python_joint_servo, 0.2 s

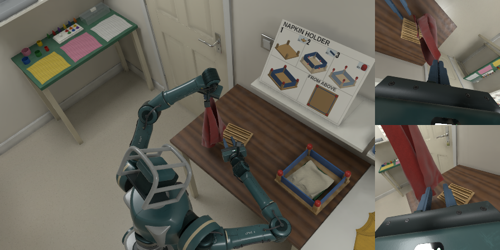R joints 77 36 -81 112 -137 24 39, 503 65 963, 48 84 -23, 87 -50 0, 28. L joints 146 5 -126 48 -56 115 51, 491 167 1219, 13 36 -92, -45 85 27, 2. Torso joints 265. Base. Camera -168 -658 2369, 33 53 -78, 73 -67 -14
right.servo_j([1.348, 0.625, -1.407, 1.962, -2.395, 0.423, 0.685])
right.gripper.move(0.028)
left.servo_j([2.546, 0.095, -2.194, 0.846, -0.985, 2.007, 0.898])
left.gripper.move(0.002)
torso.move(0.265)
base.move(0.000, 0.000, 0.000)

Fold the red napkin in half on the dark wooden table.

right.servo_j([1.334, 0.623, -1.392, 1.972, -2.417, 0.443, 0.699])
left.gripper.move(0.005)
